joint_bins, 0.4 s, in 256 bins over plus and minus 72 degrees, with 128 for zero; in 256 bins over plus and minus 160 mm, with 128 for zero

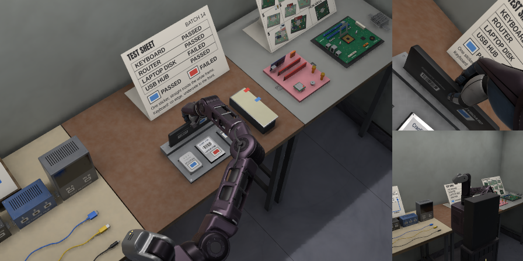R joints -60 117 37 65 127 -39 -22, 558 -464 890, -2 0 -100, 99 13 -2, 9, tips 12 27 104, 16 48 106, 3 48 105, -11 46 102, -25 44 92. Torso joints 567. Base. Camera -345 181 2430, 46 -34 -82, -62 -79 -2

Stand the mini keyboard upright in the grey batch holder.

129 130 122 128 134 132 125 0 128 127 129 128 128 128 128 129 128 128 128 128 127 128 128 129 128 128 128
